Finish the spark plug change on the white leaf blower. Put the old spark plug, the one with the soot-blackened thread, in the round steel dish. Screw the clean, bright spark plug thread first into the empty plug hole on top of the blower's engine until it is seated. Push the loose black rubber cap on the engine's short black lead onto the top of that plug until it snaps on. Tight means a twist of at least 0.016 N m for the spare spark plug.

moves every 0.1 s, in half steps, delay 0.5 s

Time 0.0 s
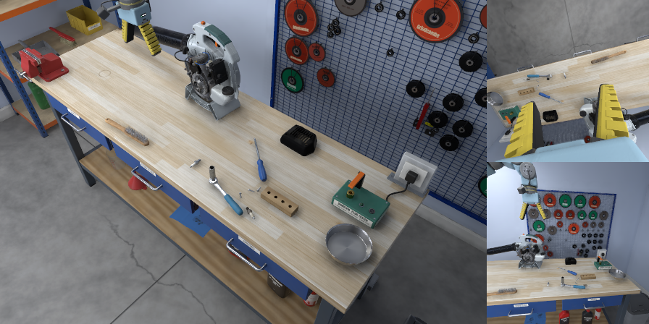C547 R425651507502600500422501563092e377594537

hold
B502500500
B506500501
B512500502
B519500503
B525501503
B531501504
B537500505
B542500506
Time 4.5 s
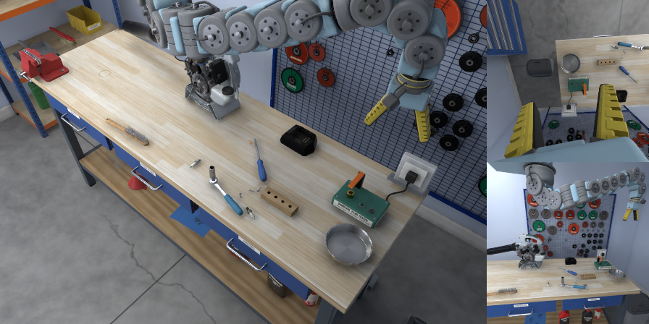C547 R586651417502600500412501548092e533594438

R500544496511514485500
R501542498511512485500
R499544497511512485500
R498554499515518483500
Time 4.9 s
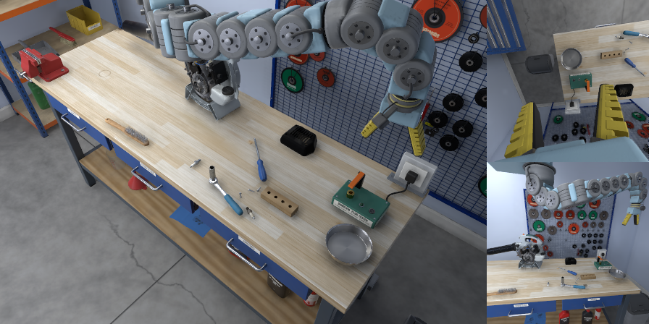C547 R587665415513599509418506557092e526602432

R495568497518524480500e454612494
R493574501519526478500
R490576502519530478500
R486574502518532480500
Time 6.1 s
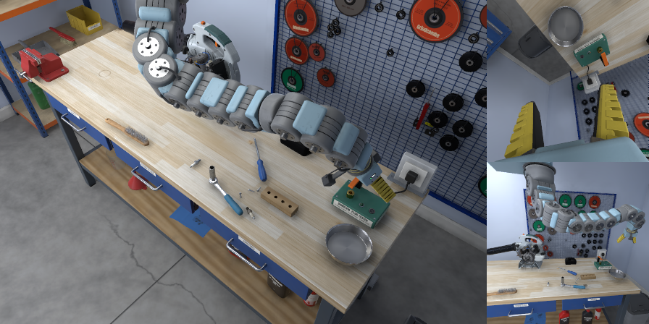C547 R583698416551583522452507588092e505652436

R493520501504510497500
R494520504504510497500
R492520503504510497500e510530536
R486532507504516495500e516548554
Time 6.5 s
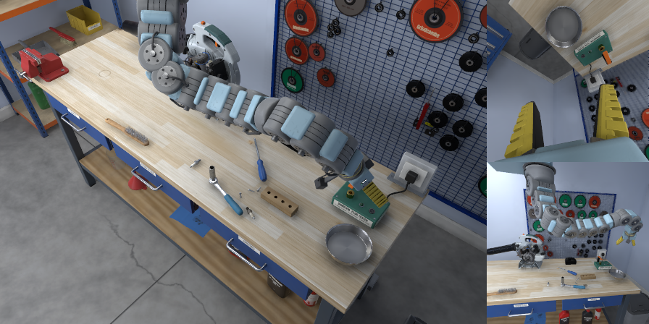C547 R582702416556581521459505591092e507660443

R480542508505524494500
R479544512505526494500
R474546512505528494500
R465556517503534493500e495568580
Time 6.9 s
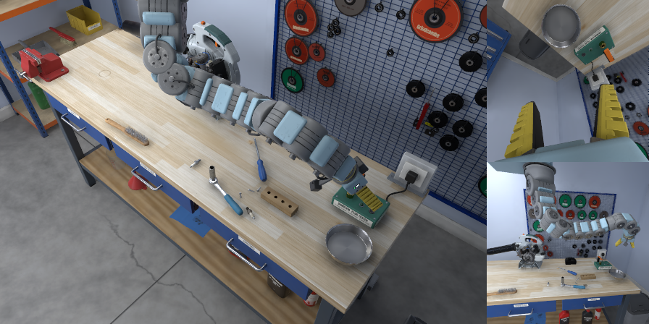C547 R580706417559578519466503594092e508665450

R455566521503538493500e480586588
R447568528503542495500e471580599
R442566530502544496478e467562611
R435566535499546497500
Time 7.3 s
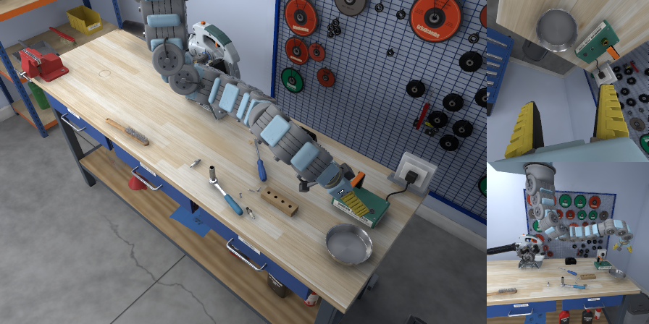C547 R575715419566574510485500599092e510675464

R426566536498546499500
R420568542500544500500
R418564543497544501500e449536613
R416560546496542503500e443532610
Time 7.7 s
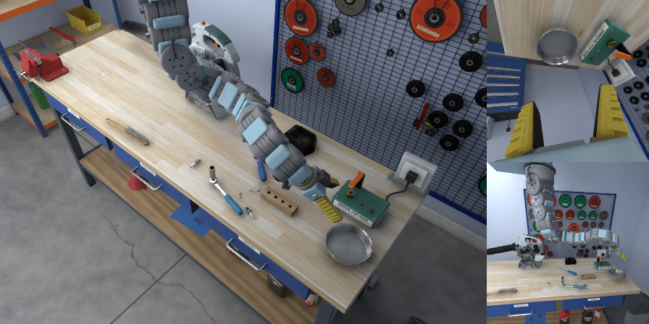C547 R561732425570571488520497598089e504692485

R412558547496540503500e438528603
R412556551499536502500e439518595
R407554551499536502500e432516592
R407552551497536501500e436508589
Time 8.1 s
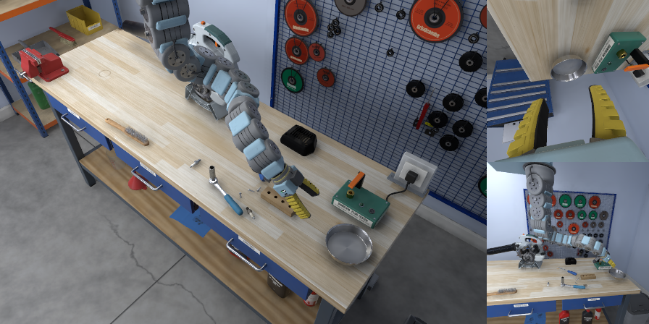C547 R546744434564571469547497588071e495699510

R406550553496534503500e438502584
R414544550499532502500e453492571
R425536542499528502500e469488556
R445526532501522503500e478492538
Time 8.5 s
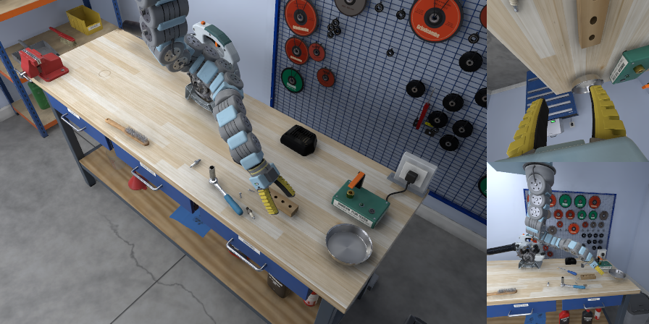C547 R526757445552571453569498572071e481704531

R466516519501514503500e485496522
R485508508500508500500e499496511
R495504506500504500500e504494506
hold
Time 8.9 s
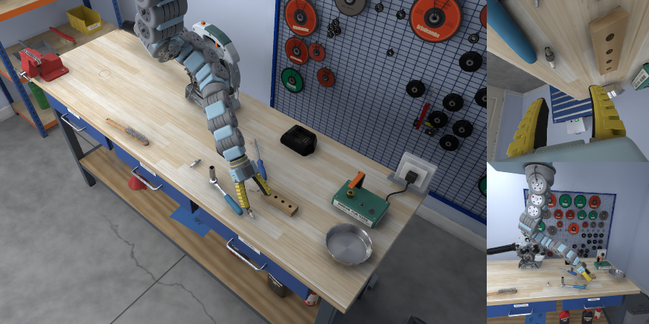C547 R506767456539572442584499555071e469703547

hold
hold
R509514491504500502460
R518528482507500503460
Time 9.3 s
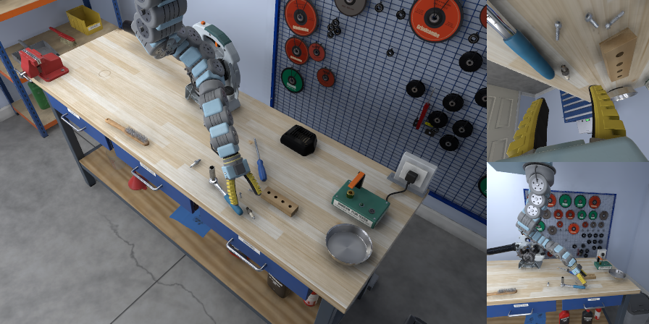C547 R501769459534572439587500549071e467703550

R519532478509500504460
R516532481510500507462
R517530479508500506500
R516532481505500503500e534512470
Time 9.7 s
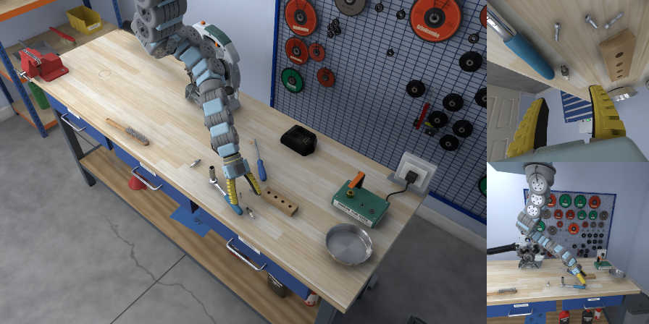C547 R502770458533573440587500549070e469703549

R508534488504500502500
R504530491
R502520496
R500508500
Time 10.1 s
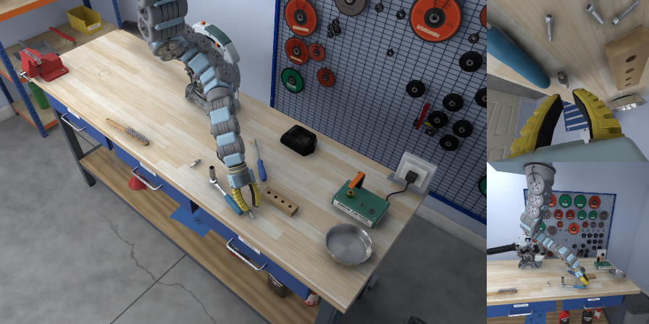C547 R506777453530578445587501548021e477707542

hold
hold
R500500500501500498479
hold
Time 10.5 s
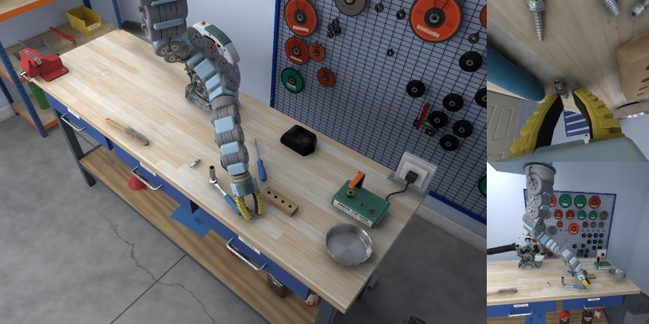C547 R508784451530579446587501548021e479711538

hold
hold
hold
hold
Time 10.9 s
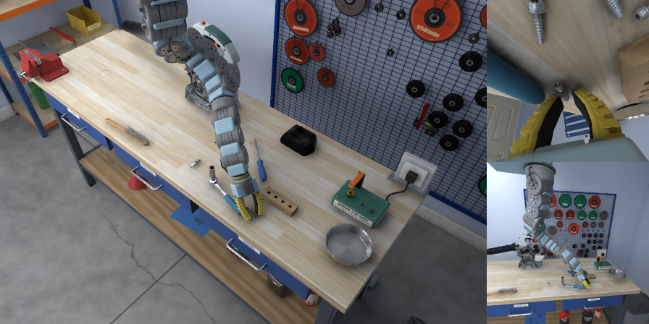C547 R508784451530579446587500549017e479711538

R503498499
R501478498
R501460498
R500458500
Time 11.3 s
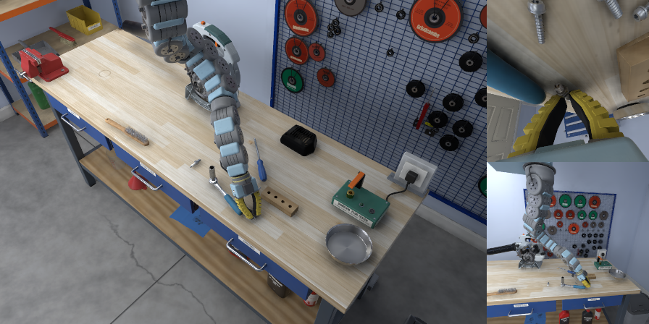C547 R508784451530579446587500548006e479711538

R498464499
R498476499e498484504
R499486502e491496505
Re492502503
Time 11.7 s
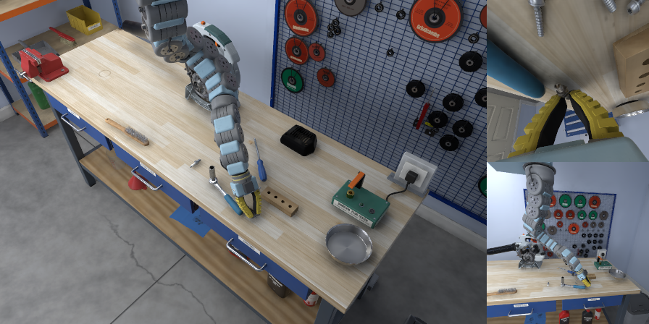C547 R508779451530579446587500549008e480708539

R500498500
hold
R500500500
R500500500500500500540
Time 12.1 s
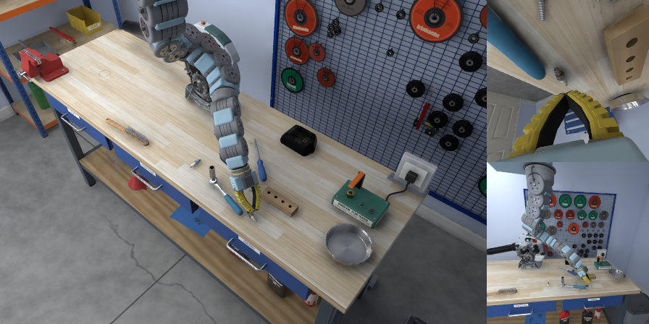C547 R507773451530579446587500549000e481703539

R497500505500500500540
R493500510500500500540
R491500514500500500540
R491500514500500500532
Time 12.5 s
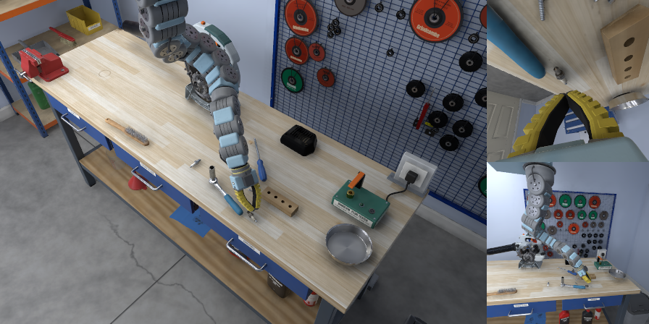C547 R507773451530579446587500549000e480703539

R491502514
R491502514e483504512
R496500509e482506509
R498500504e485510504
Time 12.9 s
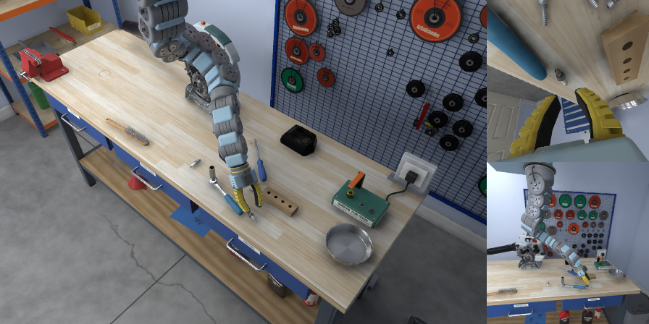C547 R506773453530579446587500549050e479703541

Re490506502
R499500502
hold
R500500500
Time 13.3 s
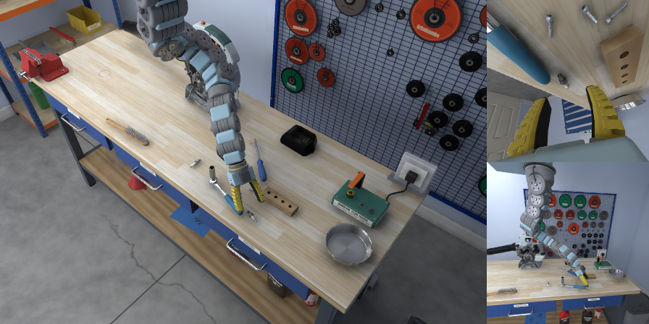C547 R505773456530579446587500549063e476703544

hold
hold
R503508493500496500460
R506516487500492500460e496524485
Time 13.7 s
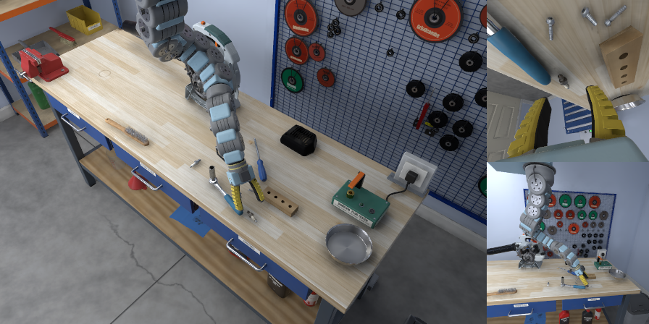C547 R505773456530579446587500549063e475704544

R506516483500490500463e496526480
R505516485500492500500e494526480
R504522486500494500500e493526481
R505526489500494500500e491528482
R506530492e493526486
R506528492e495522487
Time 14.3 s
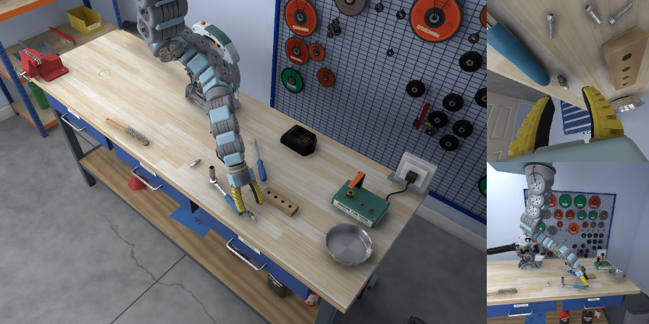C547 R506776453533579448585500553025e474708541

R503518495
hold
R500500500
R501500498500500500477
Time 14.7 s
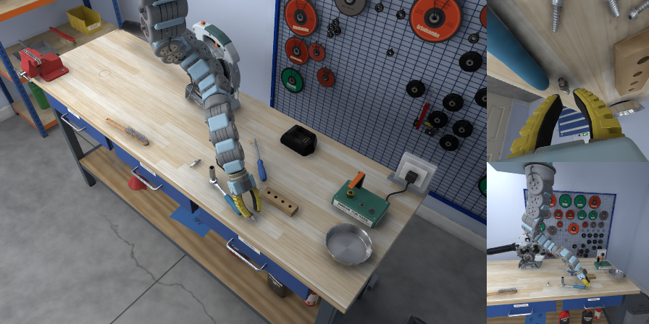C547 R507781451535579449583500556023e473714537

hold
hold
hold
hold
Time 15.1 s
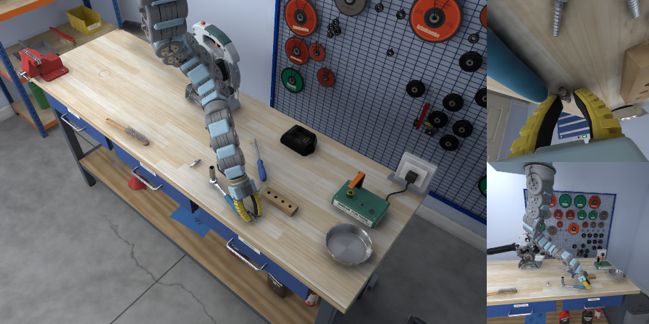C547 R507784450535579449583500556023e472716536

hold
R500498500
R501480498
R501460498
